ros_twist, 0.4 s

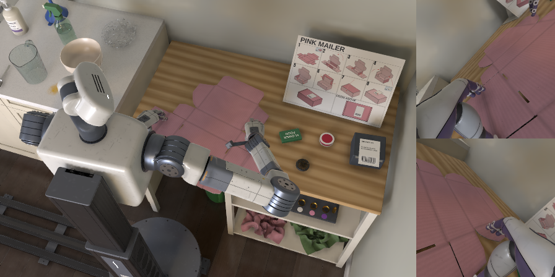R 452 -371 823, 19 6 -98, 94 27 20, 96, tips 15 -11 122, 21 106 124, 4 106 125, -13 107 122, -28 104 102. L 410 26 824, 21 -4 -98, -90 38 -21, 96, tips 15 12 123, 21 -106 124, 4 -106 125, -13 -107 122, -28 -104 102. Base. Camera -503 -559 2399, 49 19 -85, 26 -96 -7

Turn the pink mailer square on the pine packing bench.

right_twist: {linear: {x: 0.005, y: -0.035, z: 0.000}, angular: {x: 0.00, y: 0.00, z: 0.00}}
right_gripper: {position: 0.096}
right_thumb: {thumb_x: 0.000, thumb_y: 0.009, thumb_z: 0.002}
right_index: {index_x: 0.000, index_y: 0.000, index_z: 0.000}
right_middle: {middle_x: 0.000, middle_y: 0.000, middle_z: 0.000}
right_ring: {ring_x: 0.000, ring_y: 0.000, ring_z: 0.000}
right_little: {little_x: 0.000, little_y: 0.000, little_z: 0.000}
left_twist: {linear: {x: -0.152, y: -0.066, z: 0.000}, angular: {x: -0.06, y: 0.04, z: -0.07}}
left_gripper: {position: 0.096}
left_thumb: {thumb_x: 0.004, thumb_y: -0.004, thumb_z: -0.001}
left_index: {index_x: 0.000, index_y: 0.000, index_z: 0.000}
left_middle: {middle_x: 0.000, middle_y: 0.000, middle_z: 0.000}
left_ring: {ring_x: 0.000, ring_y: 0.000, ring_z: 0.000}
left_little: {little_x: 0.000, little_y: 0.000, little_z: 0.000}
cmd_vel: {linear: {x: 0.000, y: 0.000}, angular: {z: 0.000}}
